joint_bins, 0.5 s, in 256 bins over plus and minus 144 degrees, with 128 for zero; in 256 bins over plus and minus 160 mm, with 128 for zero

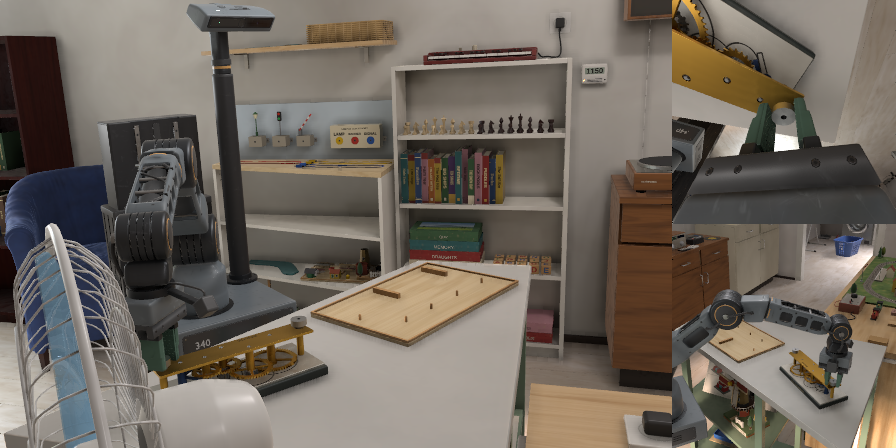R joints 28 41 64 0 75 113, 563 -264 92, 0 0 -100, 63 -78 0, 27. Torso joints 360. Base. Camera 1493 -547 512, -81 53 -24, 56 83 -5

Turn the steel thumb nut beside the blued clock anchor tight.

128 128 128 128 128 168 51 128 128 128 128
